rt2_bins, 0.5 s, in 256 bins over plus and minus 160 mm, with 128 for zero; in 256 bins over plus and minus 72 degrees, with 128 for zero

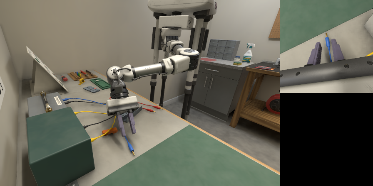R 917 116 57, 42 58 -69, 81 -59 0, 27. Base. Camera 1231 335 372, -80 -45 -40, -51 86 3

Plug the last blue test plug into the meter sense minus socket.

0 135 138 100 128 128 129 193 128 128 128
